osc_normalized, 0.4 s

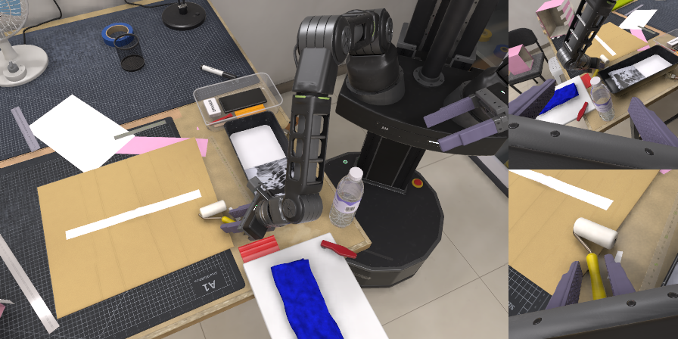R 570 -381 24, -4 -67 -74, -100 6 0, 36. L 378 6 324, 41 -76 -50, -88 -20 -43, 110. Camera 1026 -141 949, -55 -21 -81, -36 93 0

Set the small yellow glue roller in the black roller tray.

[0.000, 0.000, 0.000, 0.000, 0.000, 0.000, 1.00, 0.000, 0.000, 0.000, 0.000, 0.000, 0.000, -1.00]
